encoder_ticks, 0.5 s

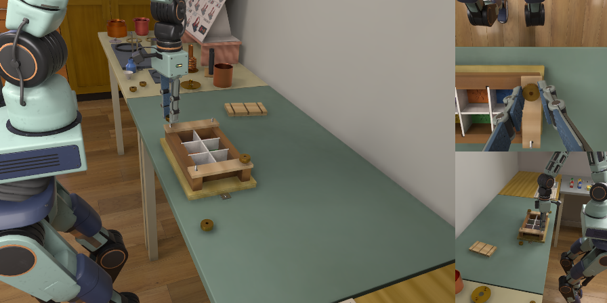R joints 24 19 49 135 -26 35 -150, 338 115 109, 0 0 -100, -26 96 0, 26. Torso joints 372. Base. Camera 98 -815 564, 36 78 -51, 92 -38 6
2326,2269,2609,3586,1750,2442,341,26,372,0,0,2048

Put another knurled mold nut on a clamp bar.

2403,2325,2702,3590,1644,2457,189,1,372,0,0,2048
